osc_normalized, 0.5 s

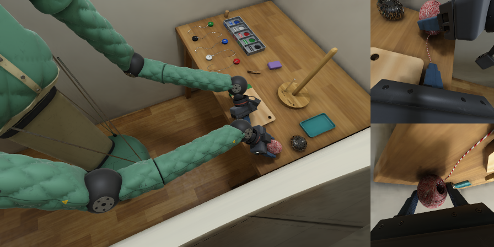R 869 377 44, 75 27 -60, -34 94 0, 70. L 752 434 15, 61 -42 -67, -57 -82 0, 0. Camera 666 -12 793, -22 38 -90, 88 48 -1

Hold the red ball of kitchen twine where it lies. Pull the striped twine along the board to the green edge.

[0.001, 0.000, -0.004, 0.000, 0.000, 0.000, -0.24, 0.015, 0.040, 0.186, 0.000, 0.000, 0.000, 0.99]
